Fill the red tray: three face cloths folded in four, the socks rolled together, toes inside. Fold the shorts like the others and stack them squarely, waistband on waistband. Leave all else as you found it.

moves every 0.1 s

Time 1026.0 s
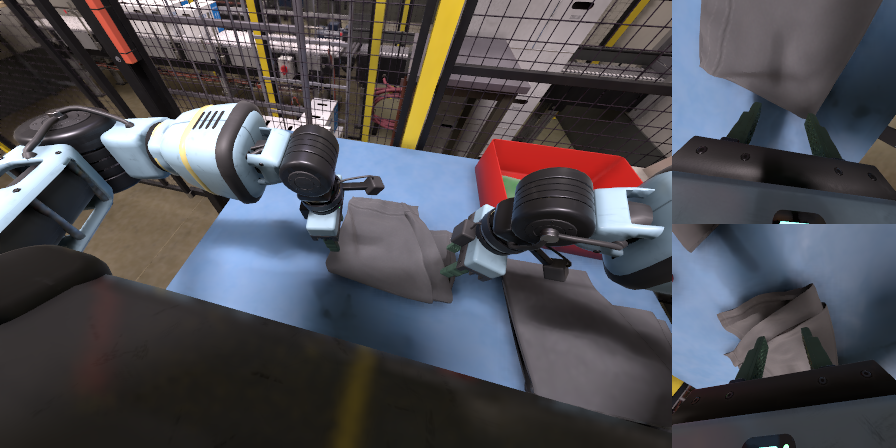C555 R561603304491598516458511410048e630536255 L502600320515598512487514402062e417546320 E514554

R495506471499488491505e496495505 L499504472503507506504
R495505472499488492500 L500503472503507506500
R496505474499489493500 L500503473503506506500
R498503483499493495500 L500502483502504504500
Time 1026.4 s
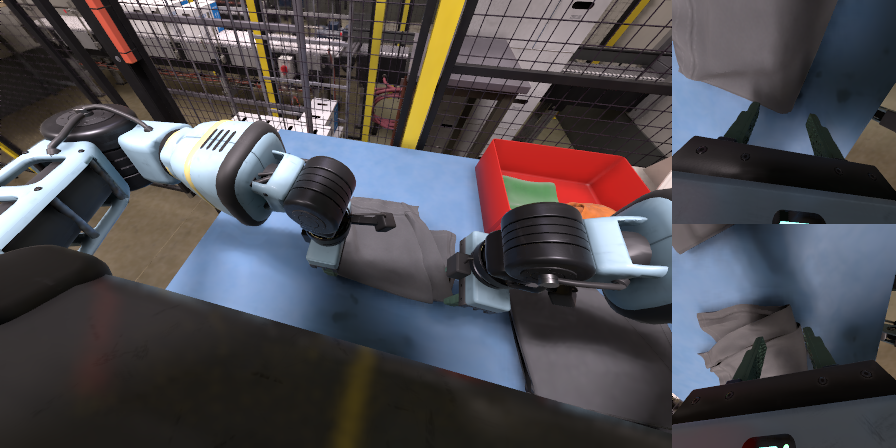C555 R559605292500599515475514404053e629534257 L502601308508598516476517404066e424546321 E514554

hold
hold
hold
R500506500506500498500 L500507500505499499500
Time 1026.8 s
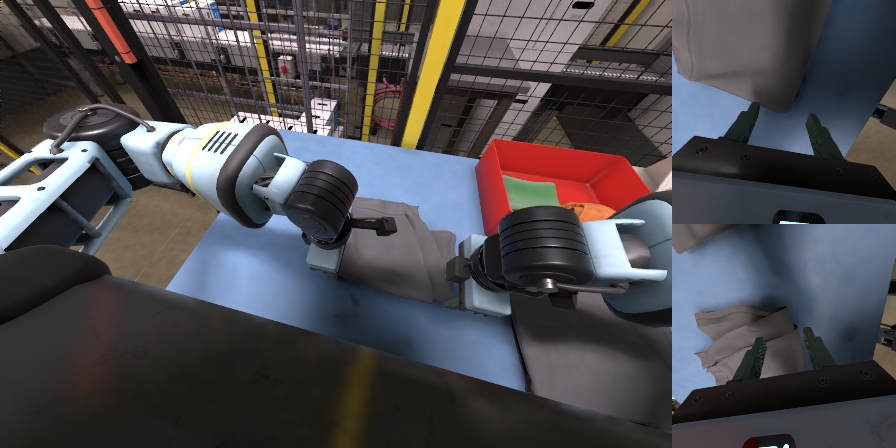C555 R559605292502599516476516404053e629534257 L502602308507598517476519405066e425546321 E514554

R500511500512500496497 L500513500511499498496
R500513499513501496500 L500515499514500498500
R500513500513501496500 L499514499514500498500
R500513500514500495500 L500515500513500498500e510507500
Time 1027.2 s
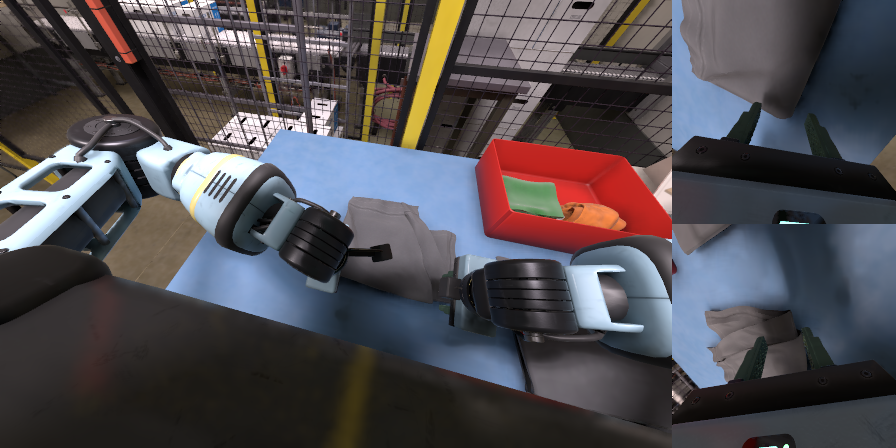C555 R559611292508593535477536410050e628539258 L502608308510592537477538410062e428550321 E514554

R499512501513500496500 L500515500512500498500
R499513501508500498500e496510505 L500515501508500499500
R500514502503500499500 L501515502
R501513504 L501515504
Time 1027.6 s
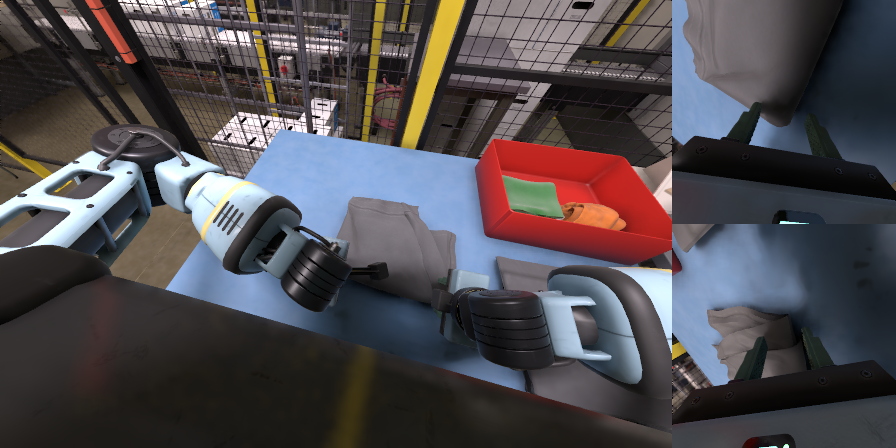C555 R558616293511589544478546414050e626544261 L503615308511588546478547415062e431553321 E514554

R501512503 L500515503
R501508501 L500509502
hold
L500501500
hold
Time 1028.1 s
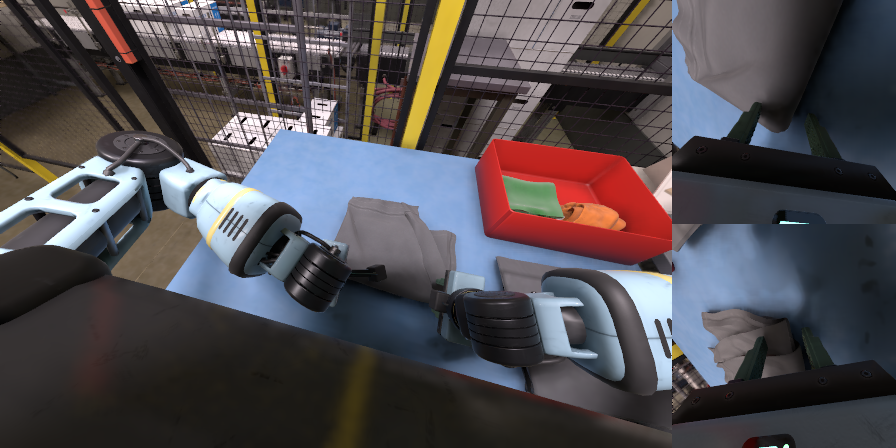C555 R559619293511589544478546414049e626546261 L503618309511588545478547414062e430556321 E514554

R500501501500500500493 L500501500500500500492
R500501502501500500500 L501501501501500499500
R500501503502500500492 L501502503502500499492
R501501502502500499500 L500502503502500500500
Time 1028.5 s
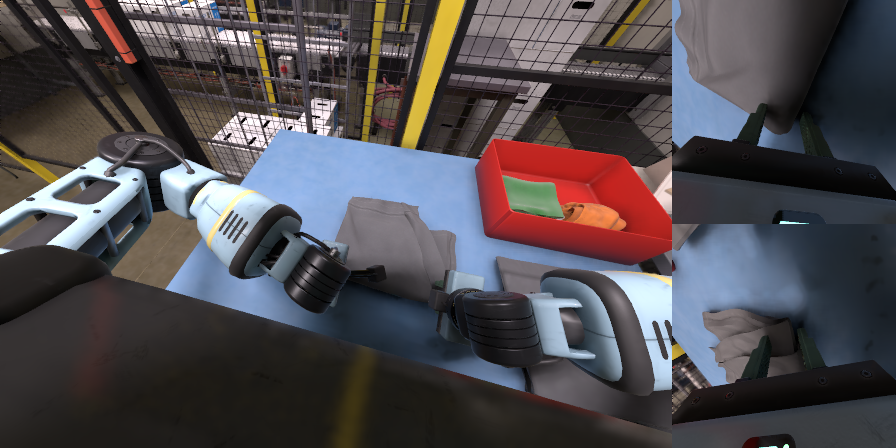C555 R559619294511588546478547414038e625546260 L503619310512587547478549415047e430556321 E514554

R501501502502500499492 L501501503502500500493
R500501503502500499500 L501501503502500499500
R501501503502500500496 L501502503502500499494
R501501502503500500500 L500502503503500499500
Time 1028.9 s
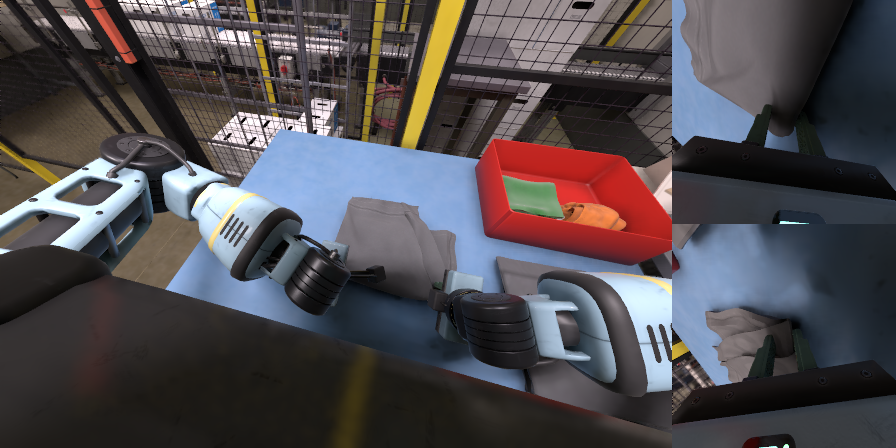C555 R559620295512587549479550416026e625547261 L503619311513586550479552417034e431557320 E514554

R501501502504500499493 L501501503504500499490
R500501502505500498500 L501501503504499499490
R500501503505500499496 L500502503503499499496
R501501503505500499500 L500502503504500499500
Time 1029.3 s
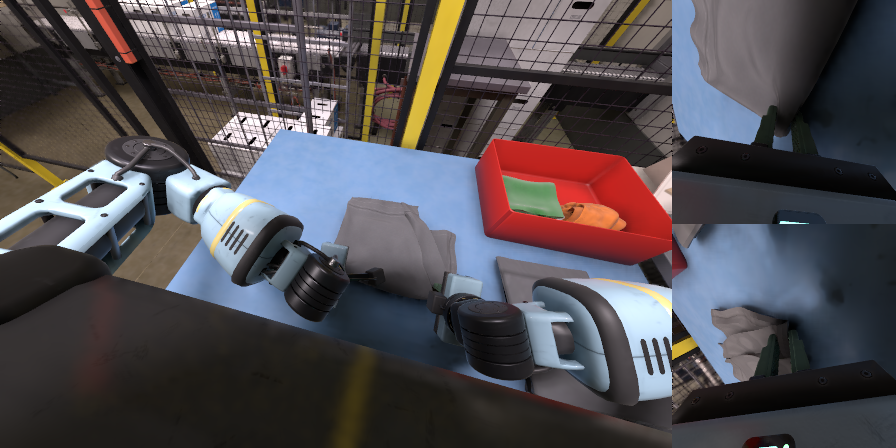C555 R559620296513583555480556420015e625549261 L503620312514583555480556420022e431558320 E514554

R501501502504500499494 L501502502504500499490
R500501502504500499500 L501502502503500499490
R500501502503500499500 L500502502503500500493
R501501501503500499500 L500502502503500500493
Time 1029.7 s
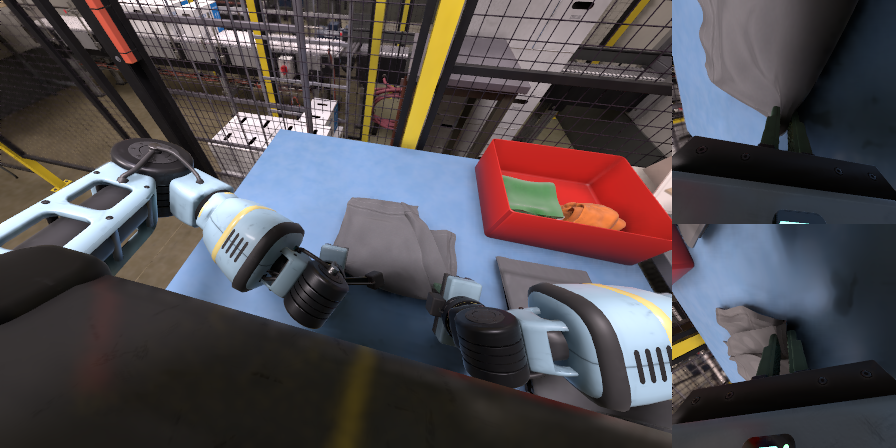C555 R560621297515579559481561423012e624551261 L504620313515579559481561423011e432559320 E514554

R501501501503500499494 L501502501503500499494
R501502501503500499494 L500502501503500499495
R500502502503500500495 L500502502502500500495
R500502502502500500495 L500503502501500500500
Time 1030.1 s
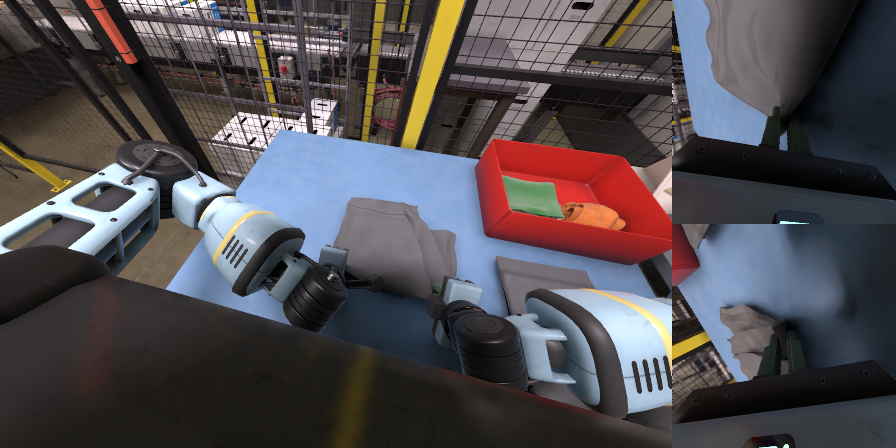C555 R560621297515576563481564426010e624553261 L504620313516576562481564426011e433559320 E514554

R500502503500500500495
L500502501
hold
hold
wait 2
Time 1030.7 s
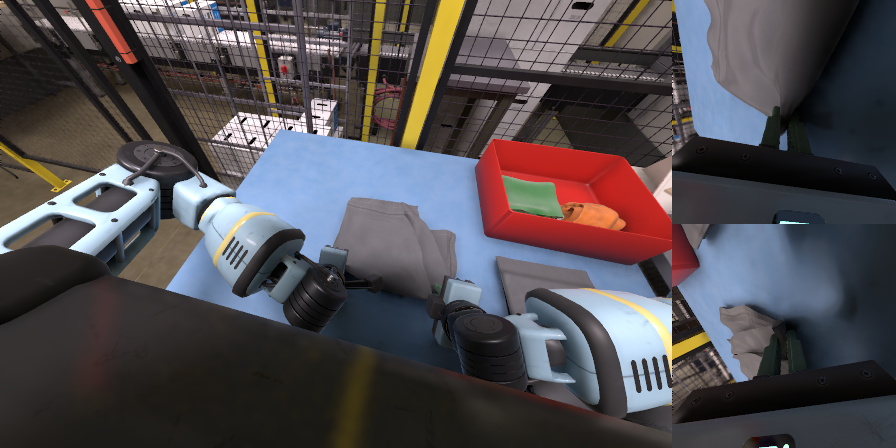C555 R560621297516577562481564425010e624553261 L504620313516576563481565426011e433560320 E514554

R500498503 L500499501e501495502
R500494504499500500500e500492502 L500495501498500501500
R501492503e500490502 L500493501
R500491501499500500500 L500492501498500500500
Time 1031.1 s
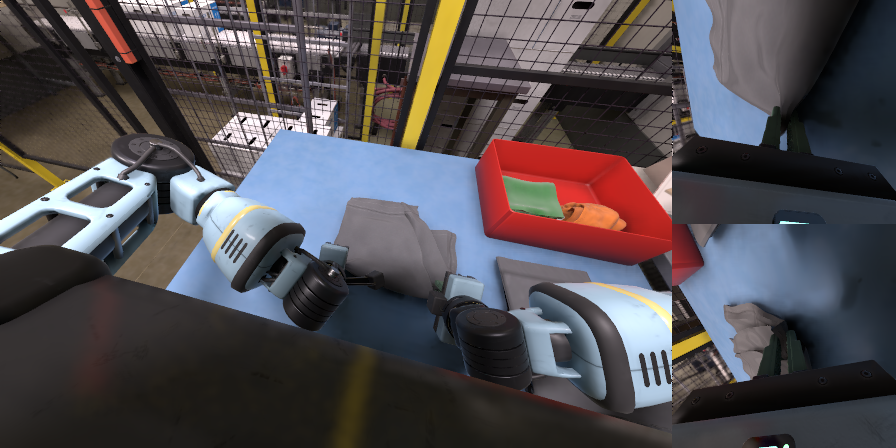C555 R560618298515578561481563425010e624550261 L504618313515578561481563425010e433557320 E514554

R500491500498500501500 L500492500498500500500
R500490502 L501491501498500500500
R501488503497500501500 L501487503497500501500
R501483505496500501500 L501483504496500501500
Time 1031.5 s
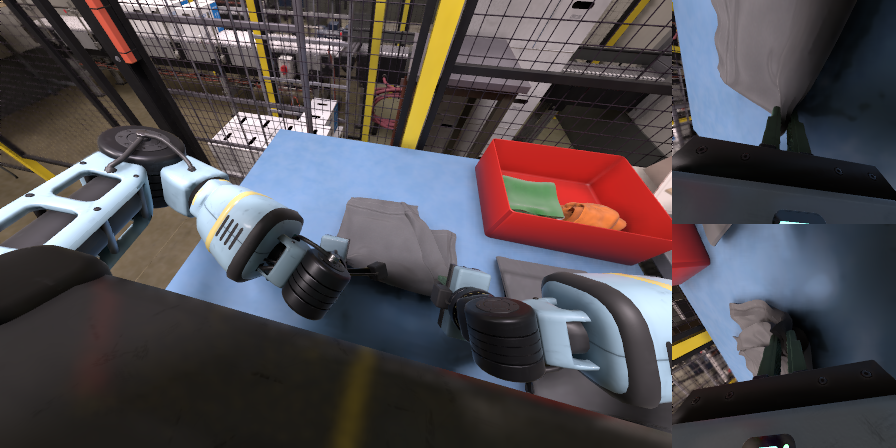C555 R560613299514580558480560422010e625546261 L504613314515580558480560422010e432554321 E514554

R501481505495500501500 L502481505496500501500
R501481505495500501500 L501481506496500501500
R502481506496500501500 L501481506496500501500
R502483505496500501500e501481498 L501483505496500501500
